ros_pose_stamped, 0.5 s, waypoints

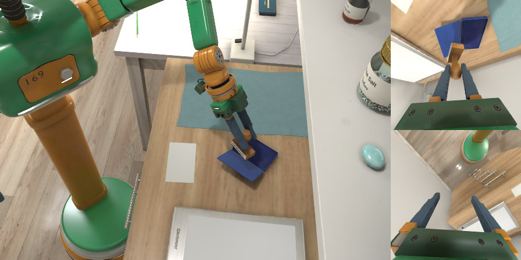R 346 -252 272, 0 0 -100, 0 100 0, 80. L 478 309 133, 55 12 -83, -23 97 -1, 26. Camera 806 -127 892, -46 38 -81, 63 78 1
right_pose: {position: {x: 0.3463, y: -0.2519, z: 0.2720}, orientation: {x: 0.000, y: -1.000, z: 0.000, w: 0.001}}
right_gripper: {position: 0.0800}
left_pose: {position: {x: 0.4782, y: 0.3094, z: 0.1326}, orientation: {x: -0.114, y: 0.949, z: 0.030, w: 0.294}}
left_gripper: {position: 0.0261}

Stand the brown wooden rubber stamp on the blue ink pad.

right_pose: {position: {x: 0.3465, y: -0.2517, z: 0.2720}, orientation: {x: 0.000, y: -1.000, z: 0.000, w: 0.001}}
left_pose: {position: {x: 0.4751, y: 0.3693, z: 0.0854}, orientation: {x: -0.260, y: 0.919, z: 0.080, w: 0.284}}
left_gripper: {position: 0.0182}
